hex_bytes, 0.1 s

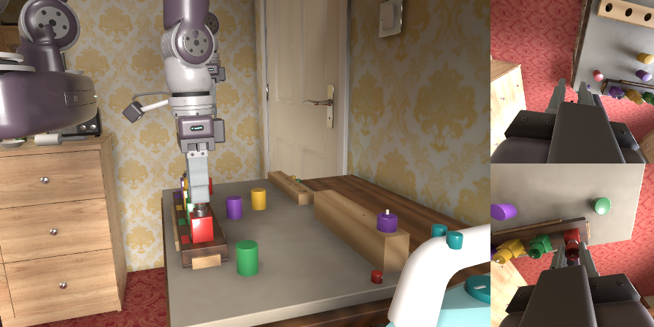R -81 163 533, 0 100 0, 25 0 -97, 27. L -101 64 984, 1 100 1, 24 0 -97, 27. Base. Camera 291, -1 22 98, 100 4 0

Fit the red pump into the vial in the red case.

802802845800800800FEA800800800800800800B67800800800
